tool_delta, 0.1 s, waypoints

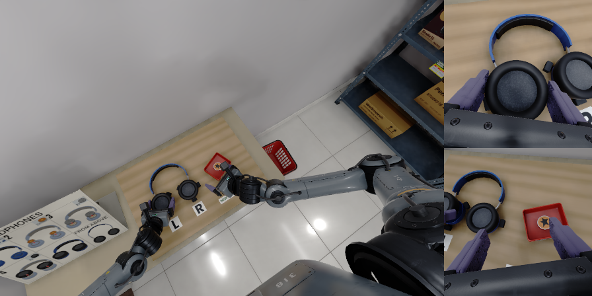R -22 781 180, -54 74 39, 59 0 81, 94. L -260 869 86, -8 74 67, 99 0 11, 89. Base. Camera 938, 0 93 36, 100 0 0

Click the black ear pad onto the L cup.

R499500500501500499500 L498499503500500500490 B500499500
